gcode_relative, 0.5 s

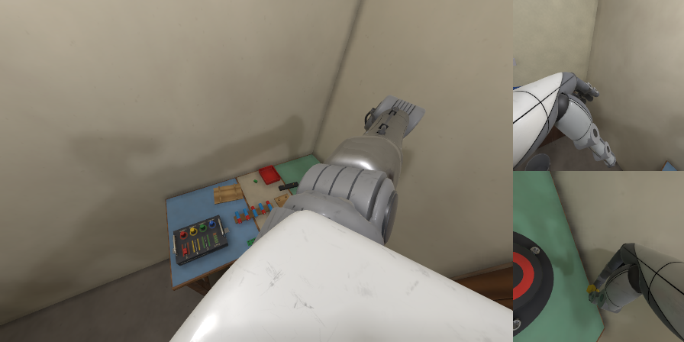R 15 -830 65, -37 3 -93, -9 -100 1, 1, tips 16 37 134, 17 61 135, 7 48 71, -11 45 62. L 279 415 757, 50 -55 -67, -80 -59 -11, 104, tips 9 10 133, 25 -112 135, 7 -113 135, -11 -113 131. Base. Head -58 47. Camera 93 -68 822, 36 -57 -74, -84 -54 0

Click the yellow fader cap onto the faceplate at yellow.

T1 G91 G1 X52.1 Y77.6 Z45.0 A0.3 B-0.2 C18.8 S0.0
T1 M100 (middle) 0.1 1.2 -2.8
T1 M100 (ring) 0.0 0.8 -0.9
T2 G91 G1 X0.2 Y1.1 Z-0.3
